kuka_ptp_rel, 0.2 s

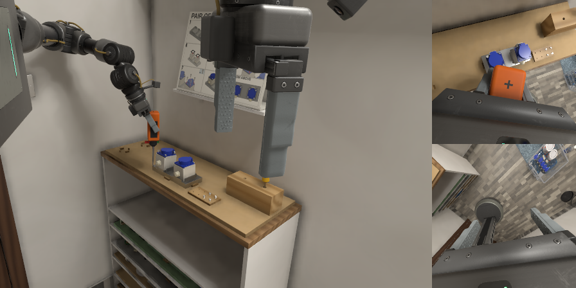R joints -28 136 36 114 -71 35 145, 441 -395 467, 0 0 -100, 0 -100 0, 110. L joints 73 78 -87 124 -56 -27 124, 465 440 216, 47 -4 -88, -5 -100 2, 42. Torso joints 917. Base. Camera 316 -661 570, 32 88 -35, 95 -32 5

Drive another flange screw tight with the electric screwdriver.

R: PTP_REL {A1 0.14, A2 -0.10, A3 0.01, A4 0.18, A5 -0.04, A6 -0.02, A7 0.07}
L: PTP_REL {A1 -1.10, A2 -0.24, A3 -0.43, A4 0.01, A5 1.74, A6 -1.68, A7 -1.07}
L: GRIP(31.8)
